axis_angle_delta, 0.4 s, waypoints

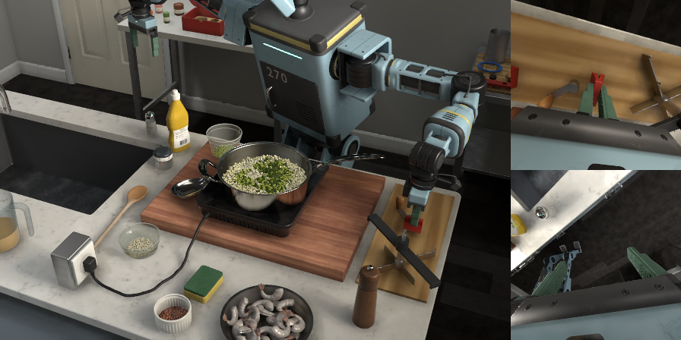R 339 -485 249, 0 0 -100, 0 -100 0, 110. L 270 642 60, 1 0 -100, 93 37 1, 11. Base. Camera 1527 1280 1152, -58 -59 -57, -71 70 0

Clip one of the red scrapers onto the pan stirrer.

right position: 0.0 0.0 0.0
left position: 4.5 -2.0 6.2; rotation: 0.12 0.09 0.99 9.0; gripper: 0.0
base: 0.0 0.0 0.0
